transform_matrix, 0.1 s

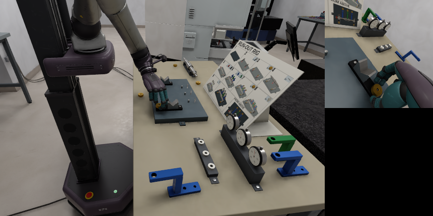R 322 -246 911, 5 -13 -99, 38 -92 14, 30, tips 15 25 124, 23 70 125, 6 70 125, -10 40 66, -21 39 59. Base. Camera 197 -904 1331, 17 82 -55, 98 -18 4
matrix: 0.925 0.377 0.054 0.322 0.380 -0.916 -0.129 -0.246 0.001 0.140 -0.990 0.911; gripper: 0.030; thumb: 0.015 0.025 0.124; index: 0.023 0.070 0.125; middle: 0.006 0.070 0.125; ring: -0.010 0.040 0.066; little: -0.021 0.039 0.059
base: 0.000 0.000 0.000

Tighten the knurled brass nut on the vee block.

matrix: 0.925 0.376 0.053 0.322 0.380 -0.916 -0.128 -0.246 0.001 0.139 -0.990 0.911; gripper: 0.023; thumb: 0.016 0.032 0.122; index: 0.023 0.064 0.124; middle: 0.006 0.065 0.123
